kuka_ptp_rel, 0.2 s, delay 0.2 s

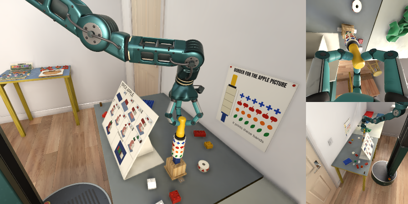R joints 46 48 39 24 -91 79, 458 -380 985, -16 -23 -96, -55 -79 28, 22, tips 0 -19 136, 17 10 135, -17 10 136. Torso joints 844. Base. Camera 102 -653 1304, 56 69 -47, 78 -62 2

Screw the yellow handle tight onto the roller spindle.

PTP_REL {A1 -0.15, A2 -0.73, A3 1.49, A4 -2.62, A5 5.43, A6 15.46}
GRIP(6.8)
